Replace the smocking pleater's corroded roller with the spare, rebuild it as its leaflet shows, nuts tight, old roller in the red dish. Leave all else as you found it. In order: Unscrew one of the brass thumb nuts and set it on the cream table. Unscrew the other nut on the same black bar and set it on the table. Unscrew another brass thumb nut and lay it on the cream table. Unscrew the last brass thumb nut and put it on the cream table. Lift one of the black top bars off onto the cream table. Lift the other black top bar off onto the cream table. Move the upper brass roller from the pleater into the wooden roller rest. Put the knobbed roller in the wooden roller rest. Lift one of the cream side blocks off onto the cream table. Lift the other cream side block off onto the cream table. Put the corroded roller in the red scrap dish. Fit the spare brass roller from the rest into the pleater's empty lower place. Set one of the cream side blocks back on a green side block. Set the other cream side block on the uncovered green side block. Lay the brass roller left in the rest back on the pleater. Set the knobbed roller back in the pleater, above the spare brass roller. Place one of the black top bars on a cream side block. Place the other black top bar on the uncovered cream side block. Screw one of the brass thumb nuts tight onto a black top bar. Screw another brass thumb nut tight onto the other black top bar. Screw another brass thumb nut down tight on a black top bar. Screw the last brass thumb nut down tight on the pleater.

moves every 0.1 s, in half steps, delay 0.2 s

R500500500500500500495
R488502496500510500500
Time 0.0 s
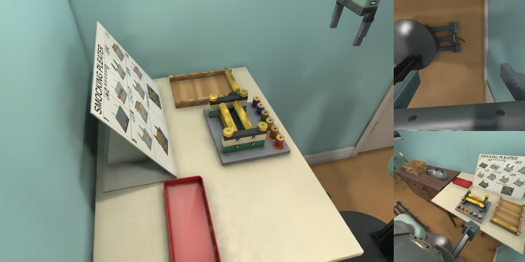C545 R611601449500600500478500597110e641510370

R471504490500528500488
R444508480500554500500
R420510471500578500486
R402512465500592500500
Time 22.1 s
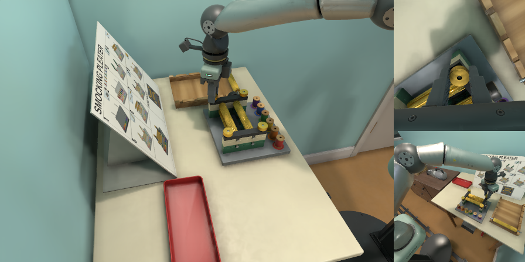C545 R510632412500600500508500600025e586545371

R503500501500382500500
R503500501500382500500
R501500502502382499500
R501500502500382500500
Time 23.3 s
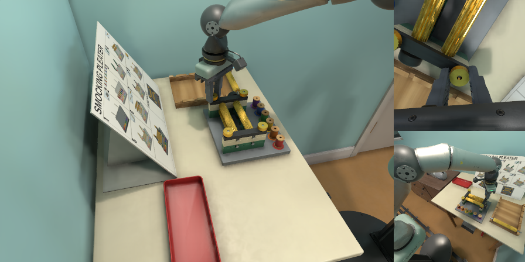C545 R511632412500600500453500411025e592544388

hold
hold
R498500501501550502510
R498502501501600502500
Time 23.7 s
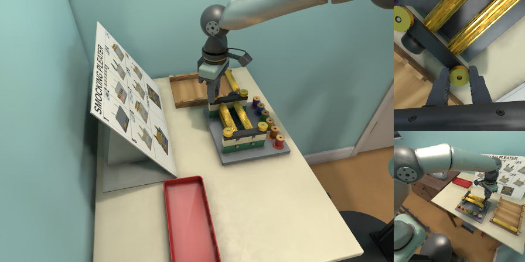C545 R511632412500600500453500412025e592544388

R500502500500618500500
R500500500500620500500
R500498500500618500500
R500500500500618500500
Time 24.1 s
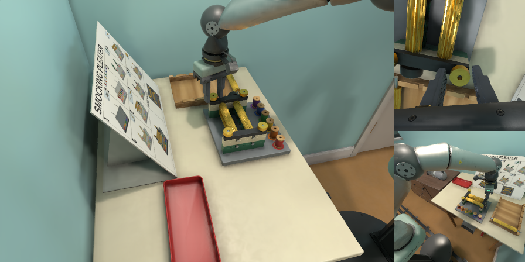C545 R510632413500600500405500470035e591543383

R499500498500618500500
R499500498500618500500
R500500500500618500500
R501500502500618500500
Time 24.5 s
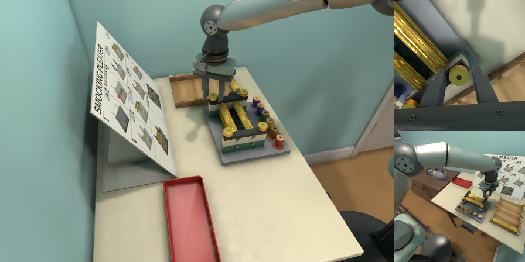C545 R510632412500600500424500565035e588543377

R500500500500618500500e486508469
R500500500500618500500
R499500498500616500500
R500500500500616500500
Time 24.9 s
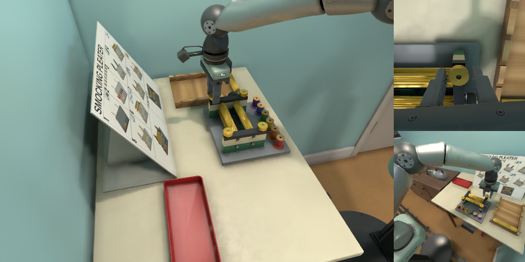C545 R510632412500600500492500600035e586545371

R500502500500618500500
R500500500500618500500
R500500500500618500500
R500500500500618500500e485514471
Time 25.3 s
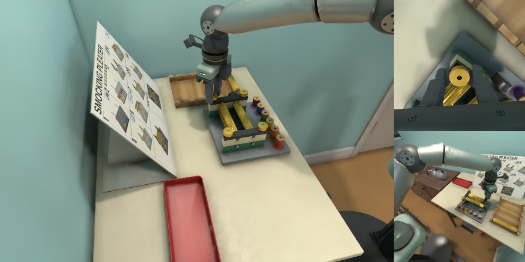C545 R510632412500600500573500569035e583547366

R502502499500618500500
R500500500500618500500
R501500502500618500500
R500500500500616500500
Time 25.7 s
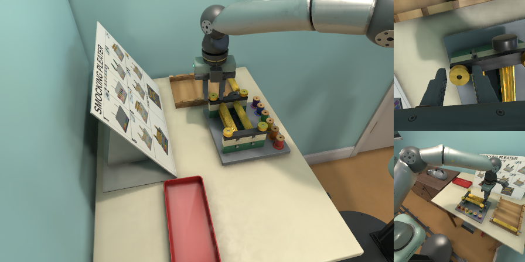C545 R510632412500600500599500486035e580550360

R500502500500618500500
R500500500500602500465e489518478
R500500500500518500500
R500500500501430502500
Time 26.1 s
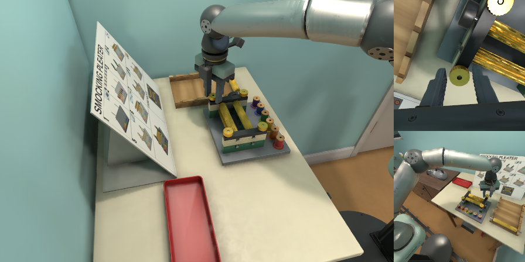C545 R511632412500600500554500416023e578554356

R500500500500388500500
R500500500500380500500
R500498500500382500500
R500498500500382500500
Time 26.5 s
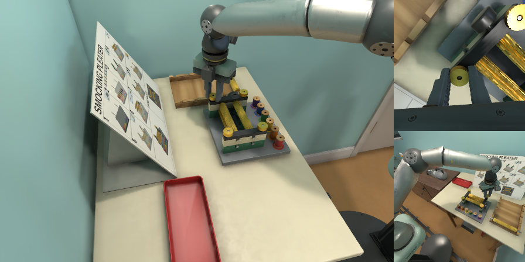C545 R510632413500600500598500481023e580550359

R500498500500382500500e511488519
R500498500500382500500
R502498499500382500500
R502498499500382500500
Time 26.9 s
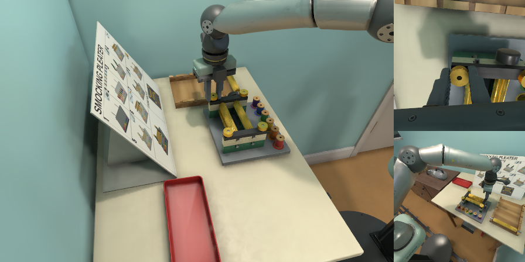C545 R510632412500600500576500565023e583547364

R502498499500382500500
R502498499500382500500
R502496499500382500500
R502496499500382500500
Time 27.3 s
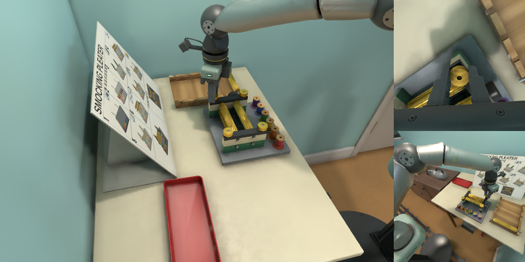C545 R510632412500600500496500600023e585545370

R503496501500382500500
R501496502500382500500e508496521
R501496502500382500500
R501496502500382500500
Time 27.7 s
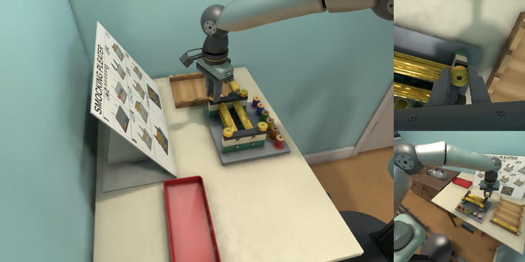C545 R510632412500600500427500568023e588544376

R501496502500382500500
R501494502500384500500
R501494502500382500500
R501494502500382500500
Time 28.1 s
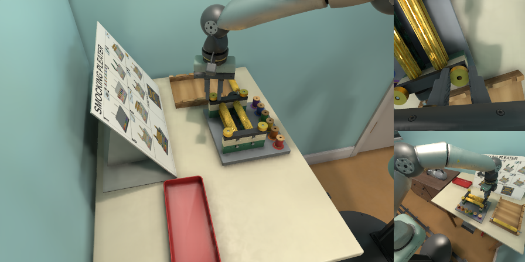C545 R510632412500600500403500474023e590543382

R500494500500382500500
R500494500500390500500
R500498500500432500500
R500502500
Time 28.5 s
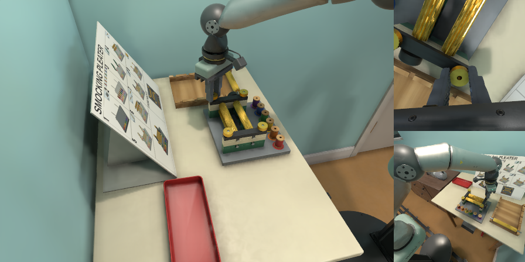C545 R510631412500600500448500414023e592543388

hold
hold
R500488500500500500500
R501474497500506500500
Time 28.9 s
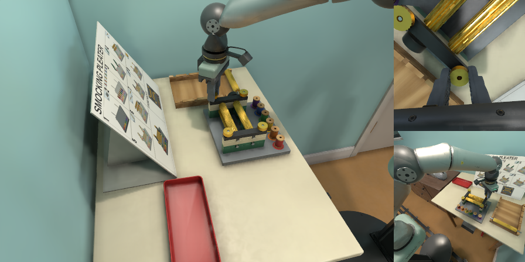C545 R510631412500600500457500410023e593544388

R509462480500538500500
R517460458500570500500
R530470429500590500500
R540490404500600500500
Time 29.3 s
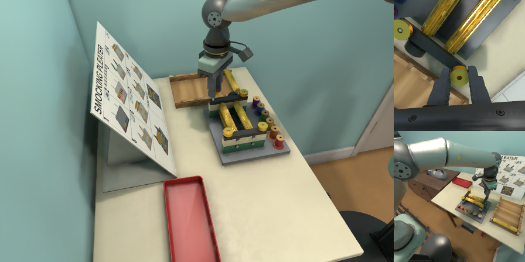C545 R513623406500600500427500431023e595538384

R544498395500602500500
R544500395499602498500
R544500395499602498500
R544502395499604498500
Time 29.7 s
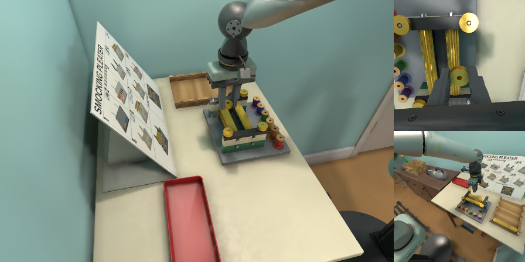C545 R522623386499600500400499492023e603527369

R543514400500604500500
R538532412500602500500
R531556423499602498500
R527576435499600498500
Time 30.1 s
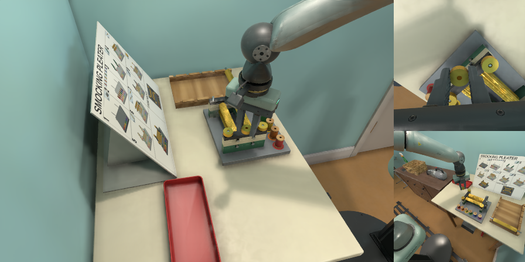C545 R531626364499600500423499564023e609522355

R519588454499580498500
R513588471500556500500
R506574487500530500500
R503554493500510500500
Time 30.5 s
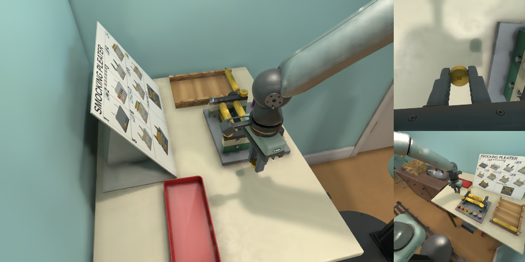C545 R535644354500600500474500596023e603526346

R500536500
R500524500
R500510500
hold
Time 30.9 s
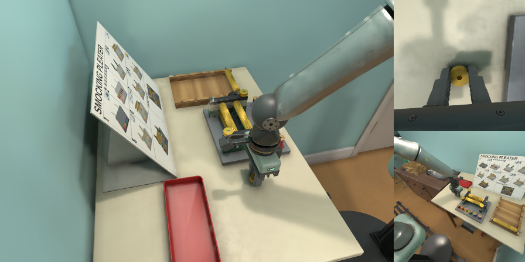C545 R536654353500600500478500598023e598530346

hold
R500502500500500500512
hold
hold
hold
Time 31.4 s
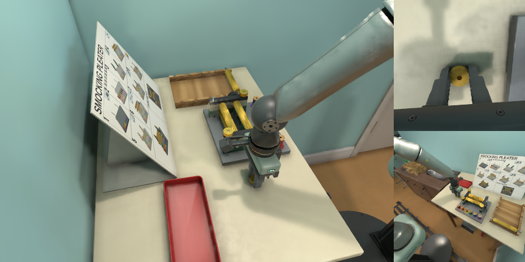C545 R536654353500600500478500598035e598530346

R500488500
R500470500
R499452503500520500500
R499438510500556500500
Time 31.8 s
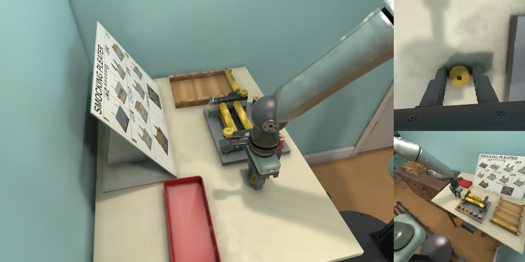C545 R536651353500600500478500598035e600529346

R500432519500582500500
R500430531500594500500
R499432538500598500500
R498436543500598500500
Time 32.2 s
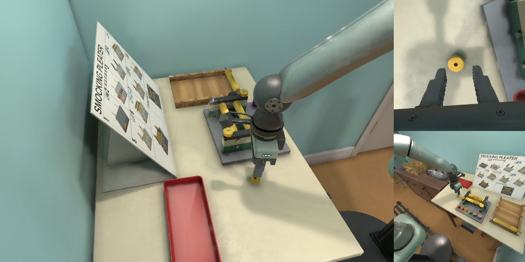C545 R535637357500600500533500595035e607524343

R499448549500598500500
R499460557500600500500
R497474565500598500500
R497486574500598500500e481514495
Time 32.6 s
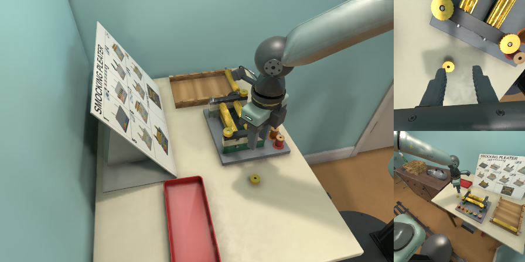C545 R535625368500600500589500546035e610522343

R498494578500598500500
R498498578500598500500
R498500583500598500500
R498502583500600500500
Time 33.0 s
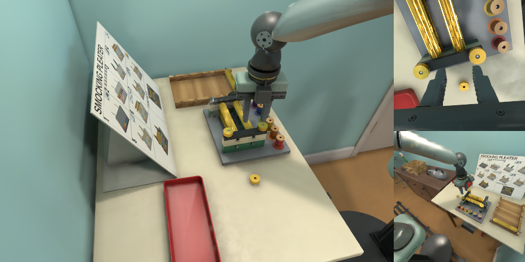C545 R535622384500600500596500473035e605525342

R497500581500598500500
R497500581500598500500
R499500580500596500500
R499502577500592500500
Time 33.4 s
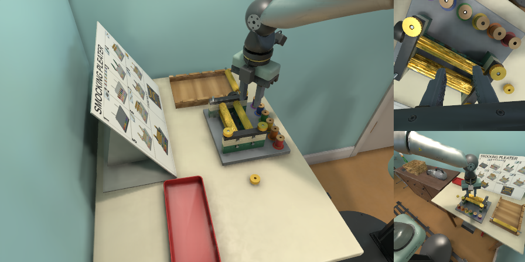C545 R534622400500600500559500420035e596532345

R498502564502578499500
R499500545502554499500
R498500524500530500500
R499500510501512502500
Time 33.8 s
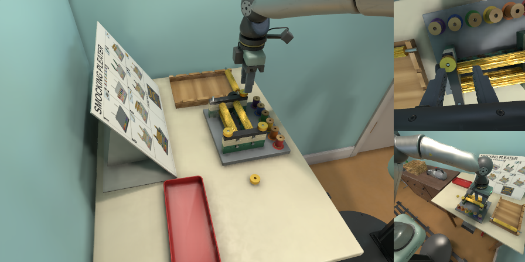C545 R534623416500600500500500400035e589539349

R501500502
R502498499500500500500
hold
hold
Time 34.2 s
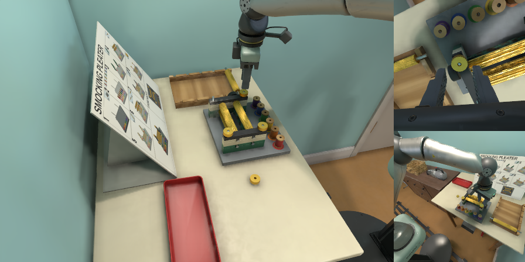C545 R534623418500600500491500400035e589539350

R500516500
R500532500
R500540500
R500538500
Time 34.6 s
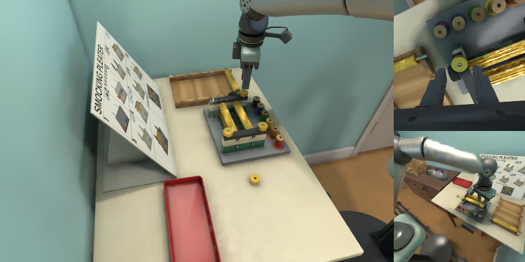C545 R534625418500600500491500400035e588540350

R498530501
R500520500500500500496
R502510499
hold
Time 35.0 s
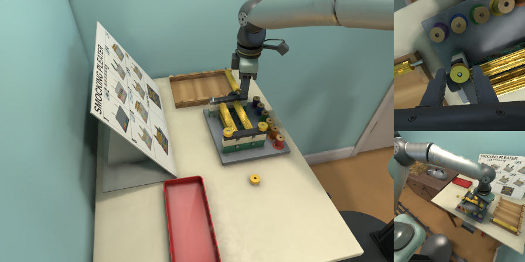C545 R534632418500600500491500400035e586543351

hold
R498500501500500500469
hold
hold
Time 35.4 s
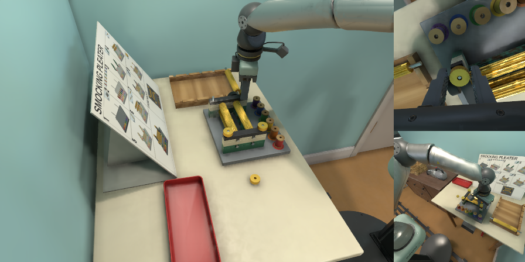C545 R534633418500600500491500400024e586543351

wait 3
R498500501500450500500e506492506
R498500501500400500500
R500500500500382500500
R500500500500380500500
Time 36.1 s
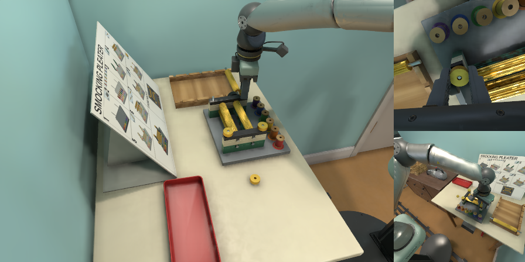C545 R534633418500600500527500404023e587541352

R500500500498382501500
R500500500498382501500
R500500500500382500500
R500500500500382500500
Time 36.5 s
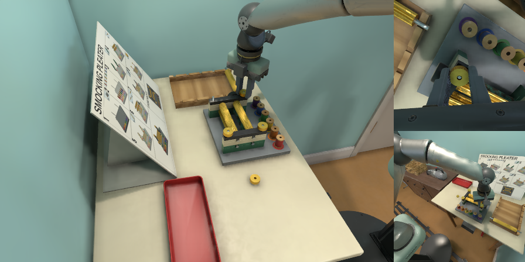C545 R534633418500600500592500461023e592536360

R500500500500382500500
R500500500500382500500
R500500500500384500500e515492526
R500500500500382500500
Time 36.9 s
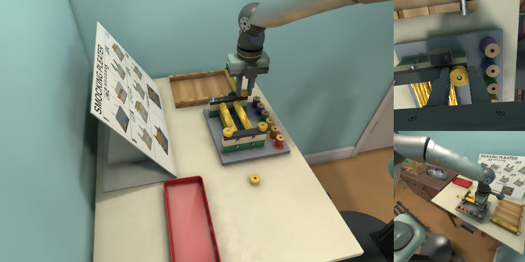C545 R534633418500600500592500538023e596532366

R500500500500382500500
R500500500500382500500
R500500500500382500500
R500500500500382500500
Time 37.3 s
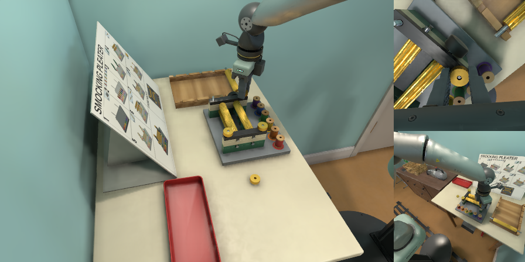C545 R534633418500600500517500599023e600531373

R500500500500382500500
R500500500500382500500
R500500500500382500500
R500500500500384500500
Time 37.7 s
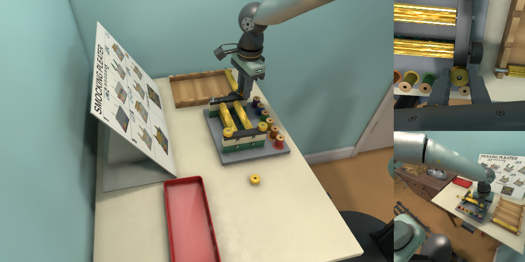C545 R534633418500600500433500574023e603530379

R500500500500384500500
R500500500500382500500
R500498500500382500500
R500498500500382500500
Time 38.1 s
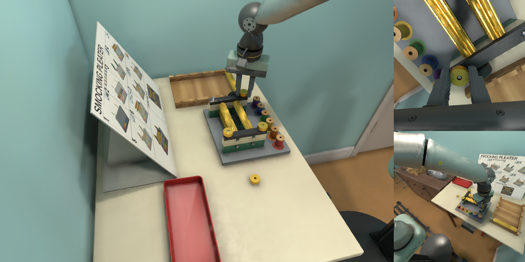C545 R534633418500600500400500495023e606530386

R500498500500382500500e509502523
R500498500500390500500
R500498500500432500500
R500498500500476500500
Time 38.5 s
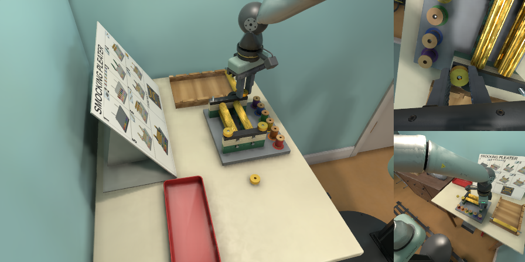C545 R534633418500600500440500420023e609531391

hold
hold
R500500500500550500512
R500500500500600500500
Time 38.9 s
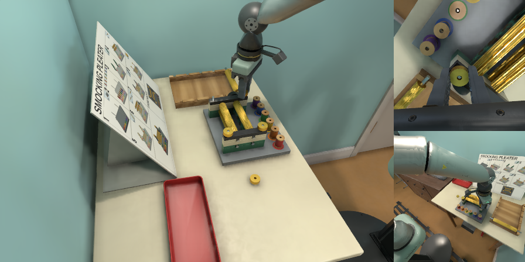C545 R534633418500600500449500414023e609531392

R500500500500618500500
R500500500500618500500
R500502500500618500500
R500502500500618500500
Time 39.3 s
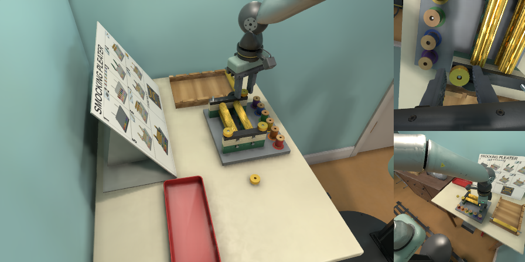C545 R534633418500600500402500479035e607530386

R500500500500618500500
R500500500500618500500
R500500500500616500500
R500500500499616498500
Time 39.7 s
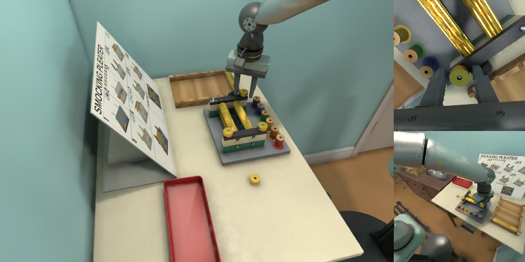C545 R534633418499600500423500564035e604530380

R500500500499618498500
R500500500500618500500
R500500500500618500500
R500500500500618500500
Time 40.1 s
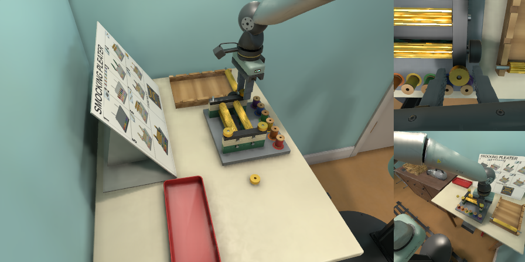C545 R534633418500600500501500600035e600530374

R500500500500618500500
R500500500500618500500e480512466
R500502500500618500500
R500500500500616500500
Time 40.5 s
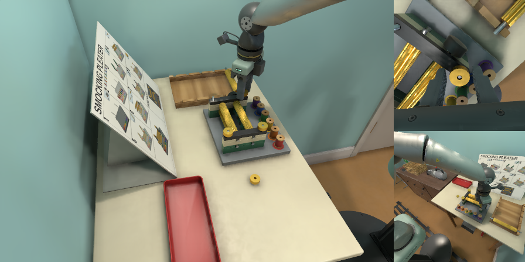C545 R534633418500600500572500570035e596532367

R501500502500616500500
R500500500500618500500
R499500498500618500500
R500500500500618500500
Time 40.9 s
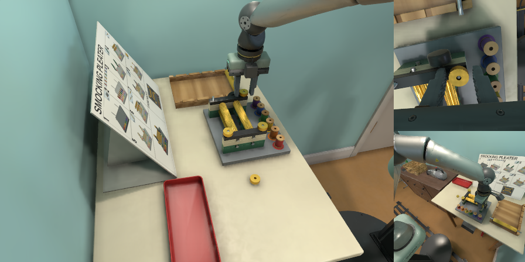C545 R534633418500600500597500476035e592535360

R500500500500618500500
R500500500500602500465
R500500500500518500500e493506492
R500502500500428500500
